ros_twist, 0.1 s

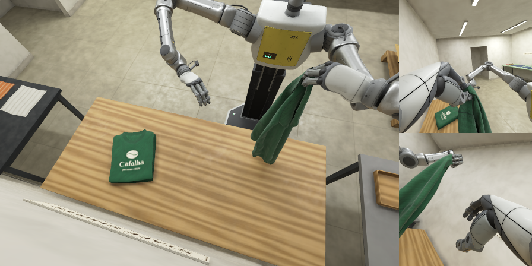R 566 -289 500, 52 53 -67, 47 48 74, 59, tips 13 14 134, 25 89 136, 7 88 135, -12 89 131. L 581 55 762, -55 -42 -72, -5 88 -47, 0, tips 17 -44 134, 27 -54 136, 6 -54 136, -11 -51 132. Base. Camera 1064 -110 1220, -42 -19 -89, -30 95 -6

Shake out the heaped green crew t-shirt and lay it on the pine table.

right_twist: {linear: {x: 0.000, y: 0.000, z: 0.000}, angular: {x: 0.00, y: 0.00, z: 0.00}}
right_gripper: {position: 0.059}
right_thumb: {thumb_x: 0.000, thumb_y: 0.000, thumb_z: 0.000}
right_index: {index_x: 0.000, index_y: 0.000, index_z: 0.000}
right_middle: {middle_x: 0.000, middle_y: 0.000, middle_z: 0.000}
right_ring: {ring_x: 0.000, ring_y: 0.000, ring_z: 0.000}
left_twist: {linear: {x: -0.016, y: 0.001, z: 0.004}, angular: {x: 0.15, y: -0.48, z: -0.12}}
left_gripper: {position: 0.000}
left_thumb: {thumb_x: 0.000, thumb_y: 0.000, thumb_z: 0.010}
left_index: {index_x: 0.000, index_y: 0.000, index_z: 0.000}
left_middle: {middle_x: 0.000, middle_y: 0.000, middle_z: 0.000}
left_ring: {ring_x: 0.000, ring_y: 0.000, ring_z: 0.000}
cmd_vel: {linear: {x: 0.000, y: 0.000}, angular: {z: 0.00}}
